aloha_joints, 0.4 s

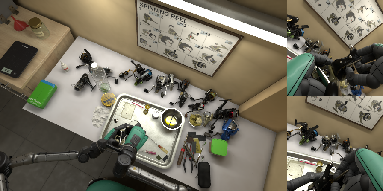R joints 96 28 -84 116 39 -91 105, 527 17 198, 24 21 -95, 94 -28 17, 0, tips 17 36 105, 19 55 108, 6 44 68, -10 41 61, -21 40 55. L joints 65 61 -87 123 127 26 25, 499 17 173, 20 -98 -5, -98 -20 0, 76, tips 16 -1 125, 23 -95 125, 5 -89 125, -10 -43 55, -22 -42 51. Torso joints 198. Base. Camera 399 -78 1039, 34 12 -93, 35 -94 0
[1.140, 1.064, -1.514, 2.147, 2.219, 0.457, 0.429, 0.79, 0.016, -0.001, 0.125, 0.023, -0.095, 0.125, 0.005, -0.089, 0.125, -0.010, -0.043, 0.055, -0.022, -0.042, 0.051, 1.671, 0.495, -1.467, 2.020, 0.678, -1.592, 1.829, 0.00, 0.017, 0.036, 0.105, 0.019, 0.055, 0.108, 0.006, 0.044, 0.068, -0.010, 0.041, 0.061, -0.021, 0.040, 0.055, 0.198, 0.000, 0.000, 0.000]

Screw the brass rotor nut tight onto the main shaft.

[1.143, 1.062, -1.517, 2.151, 2.222, 0.459, 0.416, 0.63, 0.019, -0.040, 0.122, 0.022, -0.064, 0.124, 0.005, -0.079, 0.125, -0.010, -0.043, 0.056, -0.021, -0.042, 0.051, 1.656, 0.580, -1.478, 2.094, 0.624, -1.457, 1.749, 0.03, 0.016, 0.032, 0.106, 0.019, 0.057, 0.108, 0.006, 0.044, 0.068, -0.010, 0.041, 0.060, -0.021, 0.040, 0.055, 0.199, 0.000, 0.000, 0.000]
